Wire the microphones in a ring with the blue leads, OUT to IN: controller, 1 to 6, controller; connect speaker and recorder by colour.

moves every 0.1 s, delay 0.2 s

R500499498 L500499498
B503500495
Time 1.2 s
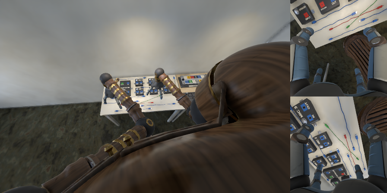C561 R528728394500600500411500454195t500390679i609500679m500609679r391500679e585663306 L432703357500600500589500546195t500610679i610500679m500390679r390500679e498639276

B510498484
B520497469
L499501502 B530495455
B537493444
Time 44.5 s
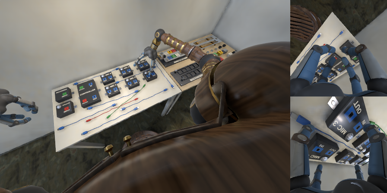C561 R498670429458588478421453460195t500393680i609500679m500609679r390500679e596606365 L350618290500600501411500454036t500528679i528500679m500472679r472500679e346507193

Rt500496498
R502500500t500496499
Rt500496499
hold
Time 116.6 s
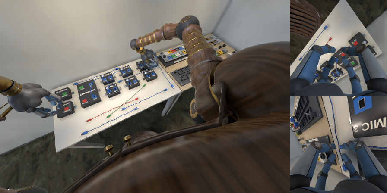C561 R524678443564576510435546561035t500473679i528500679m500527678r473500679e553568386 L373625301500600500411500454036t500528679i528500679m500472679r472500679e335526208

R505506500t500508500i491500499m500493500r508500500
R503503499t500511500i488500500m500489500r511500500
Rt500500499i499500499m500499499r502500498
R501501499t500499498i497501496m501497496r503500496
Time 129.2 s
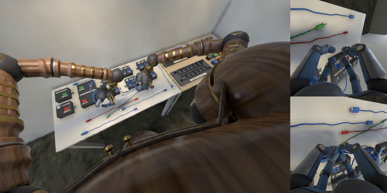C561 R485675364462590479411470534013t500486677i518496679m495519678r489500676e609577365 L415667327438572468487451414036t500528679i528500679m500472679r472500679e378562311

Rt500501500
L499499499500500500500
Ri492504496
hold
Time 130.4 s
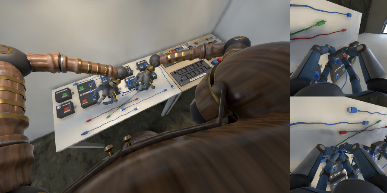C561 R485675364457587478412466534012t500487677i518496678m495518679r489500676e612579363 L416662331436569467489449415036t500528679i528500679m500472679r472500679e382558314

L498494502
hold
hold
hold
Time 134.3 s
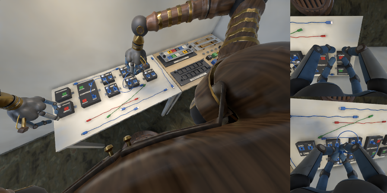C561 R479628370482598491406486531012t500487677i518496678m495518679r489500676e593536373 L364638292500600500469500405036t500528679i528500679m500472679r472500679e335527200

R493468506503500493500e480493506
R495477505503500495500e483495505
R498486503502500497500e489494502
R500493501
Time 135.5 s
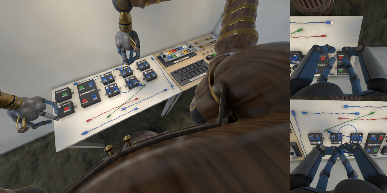C561 R474608375495600497405496530012t500487677i518496678m495518679r489500676e581525374 L364638292500600500469500405036t500528679i528500679m500472679r472500679e336527200

hold
hold
R501500499
hold
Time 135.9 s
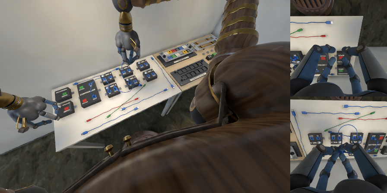C561 R474608375495600497405496530012t500487677i518496678m495518679r489500676e581525374 L364638293500600500469500405036t500528679i528500679m500472679r472500679e335527200

hold
hold
hold
hold
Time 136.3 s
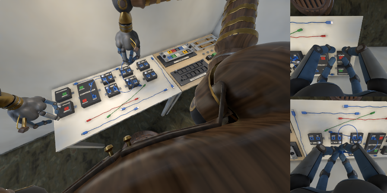C561 R474608375495600497405496530012t500487677i518496678m495518679r489500676e581525374 L364638293500600500469500405036t500528679i528500679m500472679r472500679e336527200

hold
hold
hold
hold
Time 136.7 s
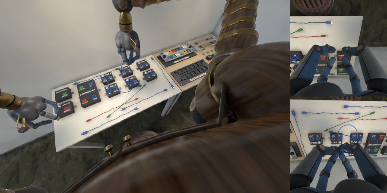C561 R474608375495600497405496530012t500487677i518496678m495518679r489500676e581525374 L364638293500600500469500405036t500528679i528500679m500472679r472500679e336527200

hold
hold
hold
hold
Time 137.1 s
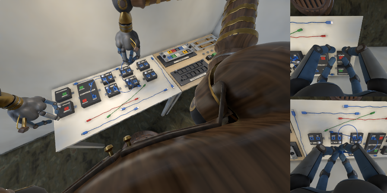C561 R474608375495600497405496530012t500487677i518496678m495518679r489500676e581525374 L364638293500600500469500405036t500528679i528500679m500472679r472500679e336527200

hold
hold
hold
R498496497e495504503
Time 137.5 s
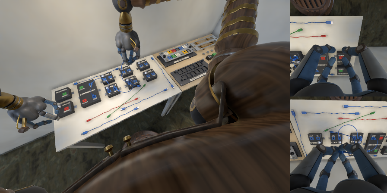C561 R474608375495600497405496530012t500487677i518496678m495518679r489500676e581525374 L364638293500600500469500405036t500528679i528500679m500472679r472500679e336527200

R494492495500500499500e491508506
R489488491e484510508
R484484488501500499500e478502507
R481481486502500498500
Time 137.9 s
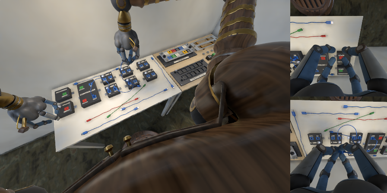C561 R473607374496600497405497530012t500487677i518496678m495518679r489500676e580527375 L364638293500600500469500405036t500528679i528500679m500472679r472500679e335527200

R479480485501500498500e471497506
R480479486501500498500e471507508
R481479487501500498500
R483478488501500498500
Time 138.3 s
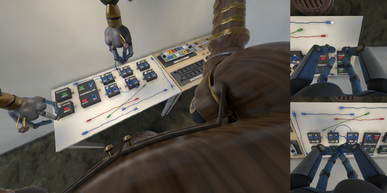C561 R464599368499600499405499530012t500487677i518496678m495518679r489500676e570526378 L364639293500600500469500405036t500528679i528500679m500472679r472500679e336527201

R485475489501500498500
R486473489502500498500
R487472490502500497500e472499502
R487472490501500497500e471501502
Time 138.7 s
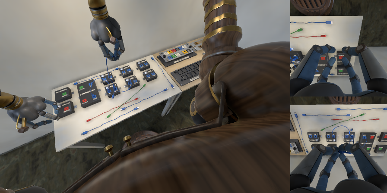C561 R456589363502600501405502530012t500487677i518496678m495518679r489500676e558522378 L364638293500600500469500405036t500528679i528500679m500472679r472500679e336527200

R488473491501500497500
R490470490502500497500
R493467489502500496500
R497465489502500496500e481477488
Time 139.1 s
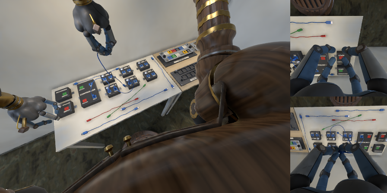C561 R451579360506600502405505530012t500487677i518496678m495518679r489500676e547519377 L364638293500600500469500405036t500528679i528500679m500472679r472500679e336527201

R499465490503500496500e484477487
R500469491502500497500e486482489
R500476493501500497500e488487491
R501486496
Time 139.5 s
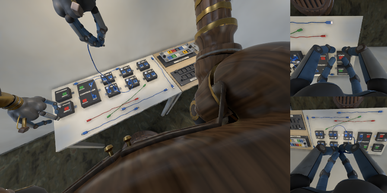C561 R448562355513599507405510531012t500487677i518496678m495518679r489500676e540509372 L364638293500600500469500405036t500528679i528500679m500472679r472500679e336527201

R501494498
hold
hold
hold
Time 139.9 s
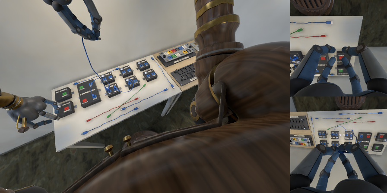C561 R447555353515599507406512531012t500487677i518496678m495518679r489500676e537504370 L364638293500600500469500405036t500528679i528500679m500472679r472500679e336527201

hold
R502499499
hold
hold
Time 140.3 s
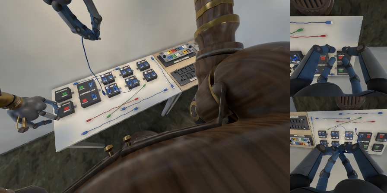C561 R447555353515599507406512531012t500487677i518496678m495518679r489500676e537504370 L364638293500600500469500405036t500528679i528500679m500472679r472500679e336527201

hold
hold
hold
hold
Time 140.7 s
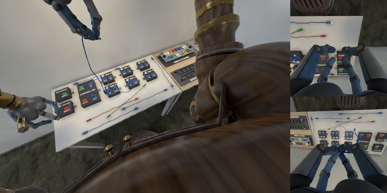C561 R447555353515599507406512531012t500487677i518496678m495518679r489500676e537504370 L364638293500600500469500405036t500528679i528500679m500472679r472500679e336527201

hold
hold
hold
hold
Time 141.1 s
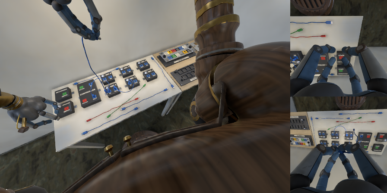C561 R447555353515599507406512531012t500487677i518496678m495518679r489500676e537504370 L364638293500600500469500405036t500528679i528500679m500472679r472500679e336527201

hold
hold
hold
hold
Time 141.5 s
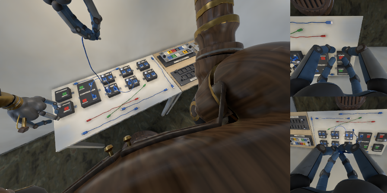C561 R447555353515599507406512531012t500487677i518496678m495518679r489500676e537504370 L364638293500600500469500405036t500528679i528500679m500472679r472500679e336527201

hold
hold
hold
hold
